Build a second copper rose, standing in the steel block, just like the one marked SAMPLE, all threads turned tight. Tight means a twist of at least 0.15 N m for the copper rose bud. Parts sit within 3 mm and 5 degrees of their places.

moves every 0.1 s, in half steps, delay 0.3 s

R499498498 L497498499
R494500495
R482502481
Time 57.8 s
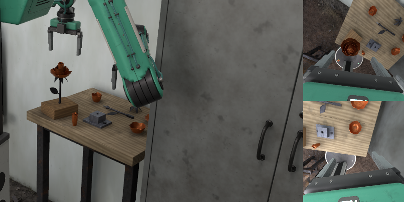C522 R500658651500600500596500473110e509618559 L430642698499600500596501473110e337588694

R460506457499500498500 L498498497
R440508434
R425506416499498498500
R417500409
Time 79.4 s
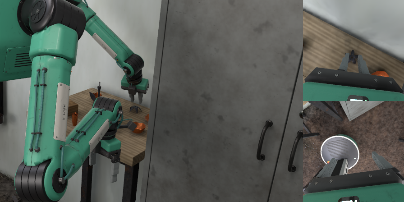C522 R485698569500600500563499422110e454653482 L507698724513590541596500471026e427593718

hold
hold
L500500500
L503502501
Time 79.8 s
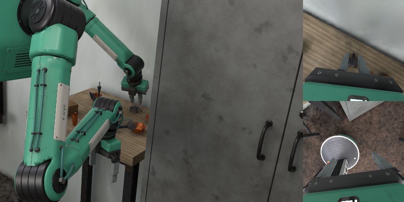C522 R485698569500600500563499422110e454653482 L507701726512591541596500471026e427595718

L504504502
L502506503500502500500
L501508504
L499508503
L499508503
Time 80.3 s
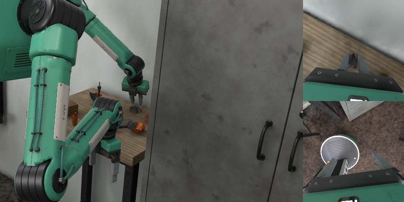C522 R485698569500600500563499422110e454653482 L508701726512591541596500471026e427596717

L501508504
L499508506
L498508504
L498508504
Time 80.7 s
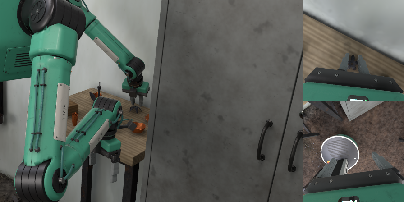C522 R485698569500600500563499422110e454653482 L508703727512591541596500470026e428597716

L501508504
L501508504
L499508503
L499506503
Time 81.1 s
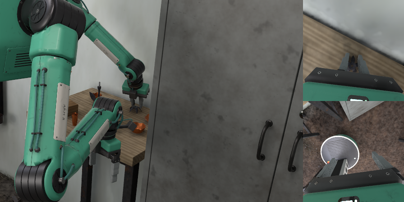C522 R485698569500600500563499422110e454653482 L508705728512591541596500470026e428599715

hold
hold
hold
L497498499499502498474
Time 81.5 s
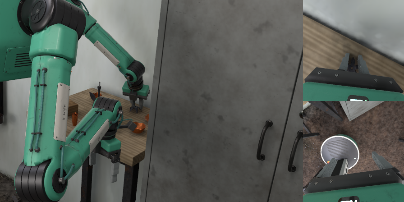C522 R485698569500600500563499422110e454653482 L509707729512591541596500470026e428600715

hold
L497498499500500500500
hold
L499496498
L499488498
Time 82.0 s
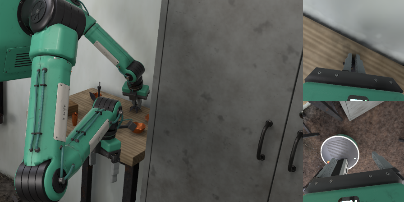C522 R485698569500600500563499422110e454653482 L509708729513591540595500470011e428600715

L496472501
L490448500
L482424498
L472408495
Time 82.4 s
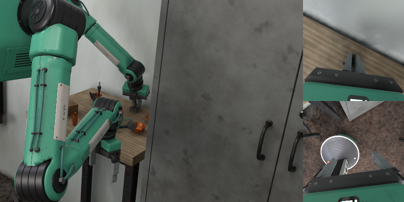C522 R485698569500600500563499422110e454653482 L509707729513591540595500470011e428600715

L465398492
L462394490
L459394487500498500500
L457396484
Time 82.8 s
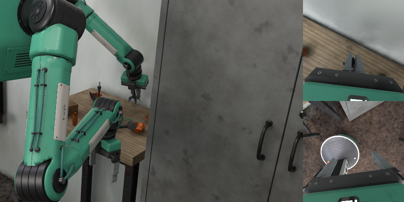C522 R485698569500600500563499422110e454653482 L506693729513590541595500470011e423590721

L454398479
L450402474499498503500
L444408465e459440514
L441416453
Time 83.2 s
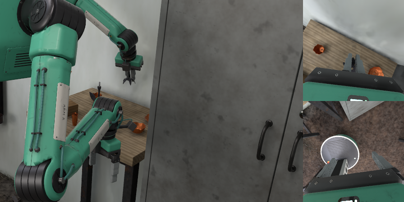C522 R485698569500600500563499422110e454653482 L499674727513590541595499470011e413576728

L437436441500498500500
L438464428
L441498419
L451532415
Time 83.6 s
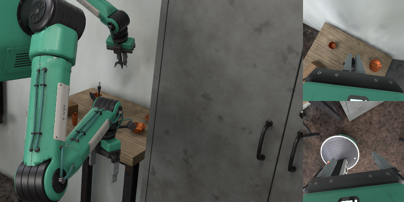C522 R485698569500600500563499422110e454653482 L487653719513590541596500471011e403563732

L460556418
L470562428498498501500e543536488
L477552443
L484530463
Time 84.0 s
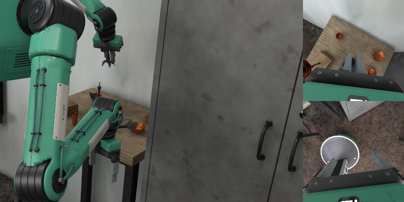C522 R485698569500600500563499422110e454653482 L477650706513590541596499471011e401563732

L488510479
L492500491
hold
hold
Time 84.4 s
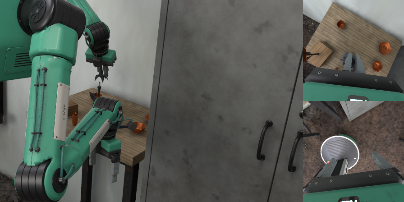C522 R485698569500600500563499422110e454653482 L471661692512591541596500472011e408569730

hold
L499502498
L497506499
L497510499
L498510501
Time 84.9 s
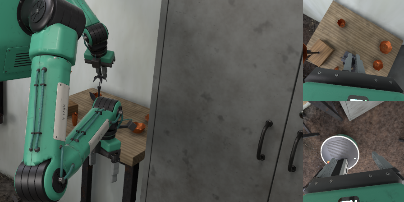C522 R485698569500600500563499422110e454653482 L470662691512591540596500472011e409570730

L499510498
L499510498
L499510498
L497508499
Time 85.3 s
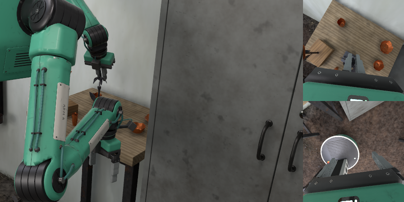C522 R485698569500600500563499422110e454653482 L470664691512591541596500472011e409571730

L497508499
L497510499
L499510498
L499510498
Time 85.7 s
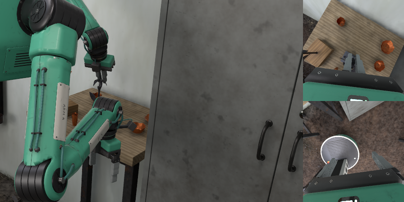C522 R485698569500600500563499422110e454653482 L470666691512591541596500472011e409572730

L499510498
L499510498
L499508498
L499508498
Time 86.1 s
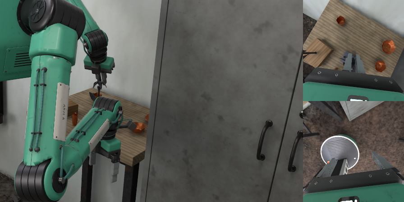C522 R485698569500600500563499422110e454653482 L470668691512591541596500472011e410574730

L497508499
L497510499
hold
hold
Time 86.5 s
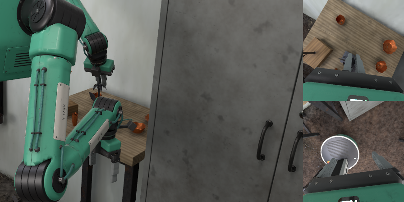C522 R485698569500600500563499422110e454653482 L470670691512591541596500472011e410575729

hold
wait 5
L499498498500500500513
hold
hold
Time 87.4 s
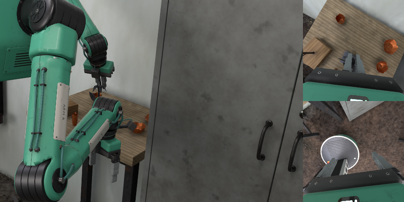C522 R485698569500600500563499422110e454653482 L470672691512591540596500472011e410576729

hold
hold
L498492497
L495482493
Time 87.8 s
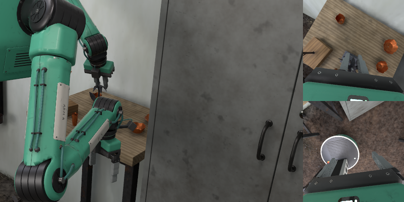C522 R485698569500600500563499422110e454653482 L470672691512591540596500472024e411576729

L495468486
L501462487500502500500
L522474504497506502500
L548496523493508505500
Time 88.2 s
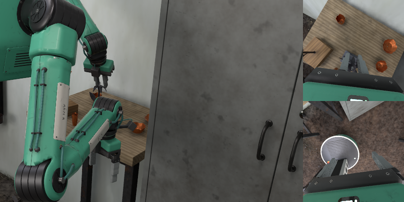C522 R485698569500600500563499422110e454653482 L470671690512591540596500472024e410576729

L571518536490512507500
L583532540486518507540
L589542533482522510540
L588546525481524511540
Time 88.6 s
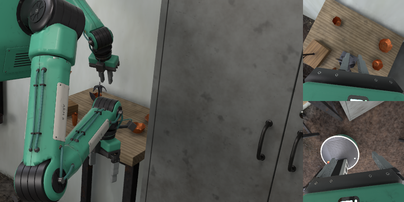C522 R485698569500600500563499422110e454653482 L477667692512592537595501468024e411572729

L591548515480524509540
L592550510480524509529
L592552502481524511500
L590554496481524511500
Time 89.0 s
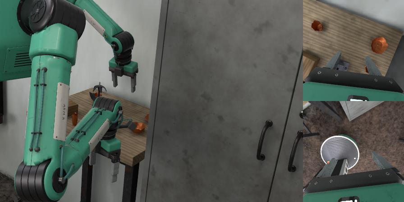C522 R485698569500600500563499422110e454653482 L493675698509596525590503456074e418577726

L587556489481522508500
L579556484485518506500
L562552481489514505500
L544548482493510505500
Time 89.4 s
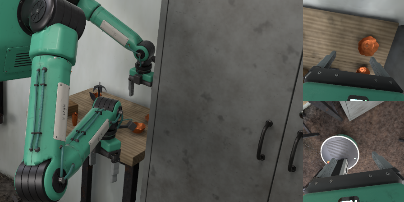C522 R485698569500600500563499422110e454653482 L512686699504599510581503441103e430588717

L522534490
L507522495
L498508501501500497500
hold
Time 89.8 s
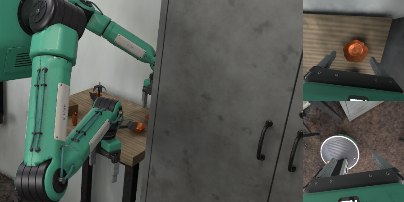C522 R485698569500600500563499422110e454653482 L527698696499600500574501432103e442600702

hold
hold
hold
L498502497
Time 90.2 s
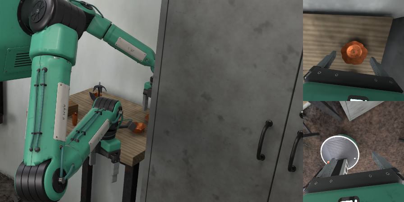C522 R485698569500600500563499422110e454653482 L527700696500600500573500432103e444603699

L499506496
L499508496
L499508498
L497510499
L497510499
L496508501
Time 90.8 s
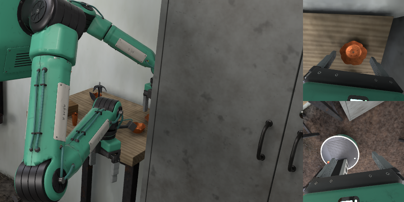C522 R485698569500600500563499422110e454653482 L528701695500600500573500432103e444603698

L497508502
L498508501
L497508499
L497508499
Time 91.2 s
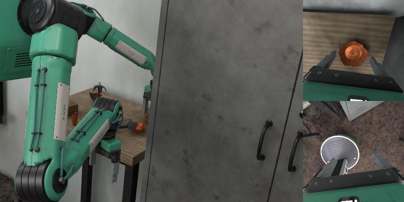C522 R485698569500600500563499422110e454653482 L527703695500600500573500432103e444605697

L497508499
L497504499
hold
hold
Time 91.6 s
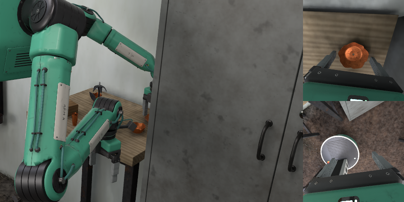C522 R485698569500600500563500422110e454653482 L527706695500600500573500432103e445607696

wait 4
L497496499
hold
hold
L497498499500500500460
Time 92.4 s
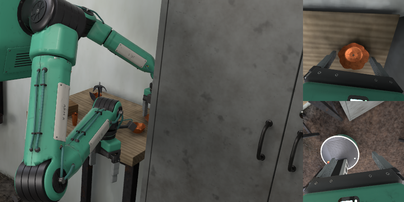C522 R485698569500600500563500422110e454653482 L527706695500600500573500432103e445607695

L497498499500500500460
L497498499500500500460
L497498499500500500460
L497498499500500500490
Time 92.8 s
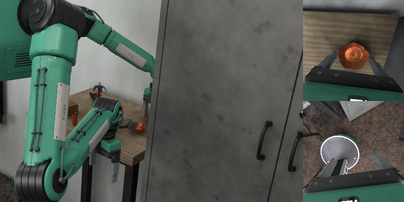C522 R485698569500600500563499422110e454653482 L527706695500600500573500432088e445607695

L497494499500500500490
L497486499500500500490
L493468500500498500500
L487444499500496500500
L477420502500492500500
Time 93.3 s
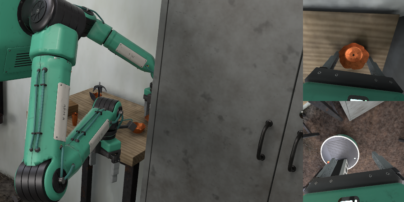C522 R485698569500600500563500422110e454653482 L527706695500600500573500432083e445607695

L467404498500488500500
L458398500499484498500
L450398498498484501500e459426557
L446402499498482501500
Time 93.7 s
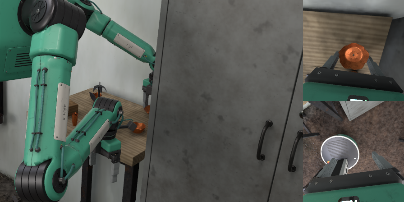C522 R485698569500600500563500422110e454653482 L525694695500600501576501435083e442600703

L440404498498480501500
L432412496498478501500
L424416496498478501500
L414428496498480501500
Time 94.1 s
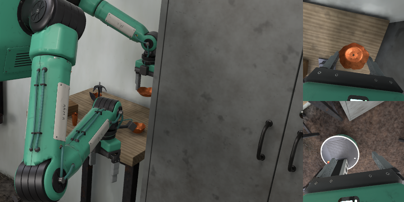C522 R485698569500600500563500422110e454653482 L515673695501600501583500445083e433584715

L406440497498480501500
L398464497498482501500
L393488496500484500500e422480532
L397510496501486502500
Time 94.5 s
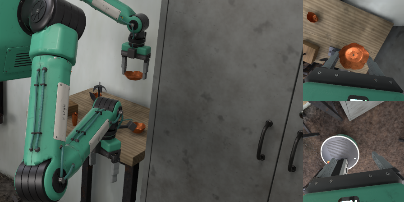C522 R485698569500600500563500422110e454653482 L499657694501600500591499458083e419573725

L410520497499488503500
L433520498498492501500
L457510498500494500500
L479500498
